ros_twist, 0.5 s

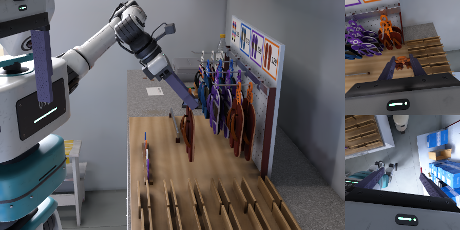R 311 -311 1344, 0 0 -100, 0 -100 0, 128. L 449 253 1185, 60 24 -77, 38 -93 0, 49. Base. Camera 702 -836 1572, -25 90 -36, 96 28 1

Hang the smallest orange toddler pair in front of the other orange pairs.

right_twist: {linear: {x: 0.000, y: 0.000, z: 0.000}, angular: {x: 0.00, y: 0.00, z: 0.00}}
right_gripper: {position: 0.128}
left_twist: {linear: {x: 0.052, y: 0.136, z: 0.018}, angular: {x: -0.01, y: 0.00, z: -0.01}}
left_gripper: {position: 0.044}
cmd_vel: {linear: {x: 0.000, y: 0.000}, angular: {z: 0.000}}
